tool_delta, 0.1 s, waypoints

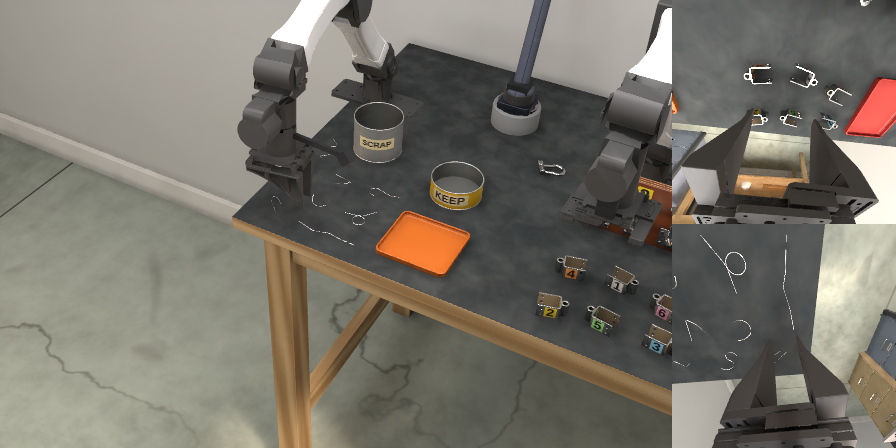R -57 976 1193, -2 100 -6, -34 -6 -94, 32. L 442 907 1023, 0 100 -6, 85 -3 -52, 75. Camera 1038, 0 66 75, 100 0 0

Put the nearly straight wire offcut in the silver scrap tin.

R504510511500500513500
